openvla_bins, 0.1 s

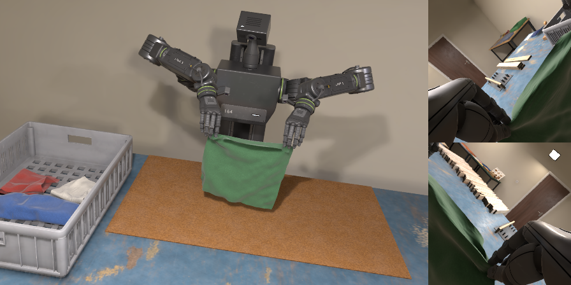R -1 -28 1354, -4 99 14, 25 15 -96, 0, tips 12 33 105, 19 42 106, 2 40 106, -11 38 102, -23 39 92. L 225 4 1339, -23 96 16, 39 -6 92, 0, tips 11 -33 104, 17 -43 106, 3 -43 106, -11 -38 103, -23 -40 92. Base. Camera 807, 10 -90 -41

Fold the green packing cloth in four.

129 130 137 130 128 130 0 128 128 128 128 128 128 128 128 128 128 128 128 128 128 128 128 130 137 128 128 128 0 128 128 128 128 128 128 128 128 128 128 128 128 128 128 128 128 128 128
